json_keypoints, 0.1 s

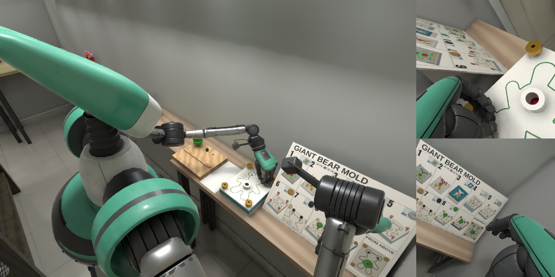R 338 -401 369, 0 0 -100, 100 0 0, 96, tips 15 -12 123, 21 106 124, 4 106 125, -13 107 122, -28 104 102. L 547 -15 62, 0 0 -100, 0 100 0, 10, tips 15 -34 125, 24 -58 126, 7 -59 126, -10 -41 61, -22 -40 55. Base. Camera -12 -479 810, 42 68 -60, 83 -55 -3
{"right": {"points": [338.4, -400.9, 488.9, 280.5, -400.8, 368.9, 396.5, -400.7, 369.0], "thumb": [14.9, -12.0, 123.1], "index": [21.1, 105.6, 124.2], "middle": [3.9, 106.3, 125.3], "ring": [-12.6, 106.7, 121.6], "little": [-28.2, 104.4, 102.2]}, "left": {"points": [546.4, -15.4, 182.4, 547.0, -0.4, 62.4, 547.0, -30.4, 62.4], "thumb": [15.0, -33.7, 125.3], "index": [23.9, -58.4, 125.9], "middle": [6.6, -58.9, 126.3], "ring": [-9.7, -41.0, 60.7], "little": [-21.7, -40.3, 54.7]}, "base": [0.0, 0.0, 0.000]}

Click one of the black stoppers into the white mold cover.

{"right": {"points": [338.1, -400.5, 489.1, 280.2, -400.5, 369.1, 396.2, -400.4, 369.2]}, "left": {"points": [546.1, -14.7, 181.9, 546.5, 2.3, 61.9, 546.5, -31.5, 61.9], "thumb": [15.0, -32.3, 125.2], "index": [23.9, -61.4, 125.9], "middle": [6.6, -60.4, 126.1], "ring": [-9.8, -40.6, 60.9], "little": [-21.6, -40.3, 54.6]}}
